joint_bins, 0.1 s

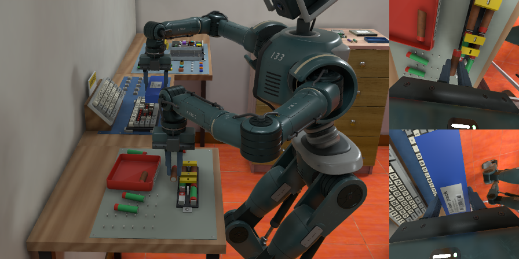R joints 100 70 -95 106 -85 93 -44, 428 -352 131, 0 0 -100, -98 18 0, 58. L joints 84 45 -86 109 85 -92 -38, 432 178 74, 0 1 -100, -98 20 0, 17. Torso joints 329. Base. Camera 581 1320 711, -16 -90 -41, -99 17 1

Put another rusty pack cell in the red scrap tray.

128 128 128 128 128 128 128 113 128 112 128 115 128 127 128 1 128 128 128 128
